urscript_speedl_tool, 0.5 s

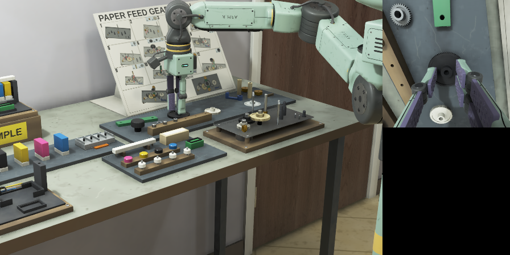R -30 530 1645, 0 100 0, -41 0 91, 29. Base. Camera 570, 0 34 94, 100 -1 0

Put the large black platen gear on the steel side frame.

speedl(in_tool([0.000, 0.000, 0.010, 0.00, 0.00, 0.00]), a=5)
rq_move(255)
set_base([0.000, 0.000, 0.000])
